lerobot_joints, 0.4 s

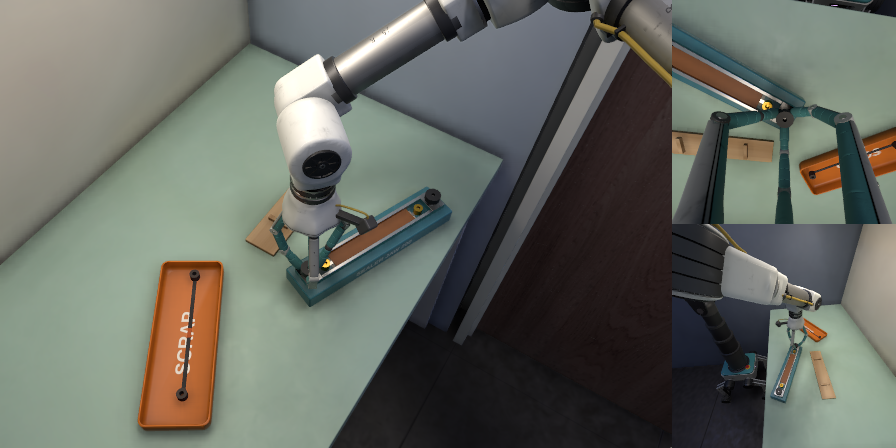R joints 94 44 -125 92 -89 57 160, 504 -216 56, 0 0 -100, 39 92 0, 21, tips 0 -16 198, 15 9 199, -15 9 199. Torso joints 421. Base. Camera 250 208 881, 26 -51 -82, -86 -51 5
{"j1.pos": 94.2, "j2.pos": 44.5, "j3.pos": -125.1, "j4.pos": 91.9, "j5.pos": -88.6, "j6.pos": 57.2, "j7.pos": 159.6, "grip.pos": 12, "thumb_x.pos": 0.0, "thumb_y.pos": -15.7, "thumb_z.pos": 198.3, "index_x.pos": 15.3, "index_y.pos": 8.7, "index_z.pos": 198.9, "middle_x.pos": -14.7, "middle_y.pos": 9.3, "middle_z.pos": 199.1, "t1.pos": 421.1, "forward.pos": 0.0, "left.pos": 0.0, "turn_left.pos": 0.0}

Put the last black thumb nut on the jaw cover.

{"j1.pos": 94.3, "j2.pos": 44.3, "j3.pos": -124.9, "j4.pos": 91.8, "j5.pos": -88.1, "j6.pos": 57.7, "j7.pos": 157.8, "grip.pos": 15, "thumb_x.pos": 0.0, "thumb_y.pos": -18.9, "thumb_z.pos": 198.4, "index_x.pos": 16.5, "index_y.pos": 9.9, "index_z.pos": 199.0, "middle_x.pos": -16.3, "middle_y.pos": 10.2, "middle_z.pos": 199.2, "t1.pos": 421.0, "forward.pos": 0.0, "left.pos": 0.0, "turn_left.pos": 0.0}
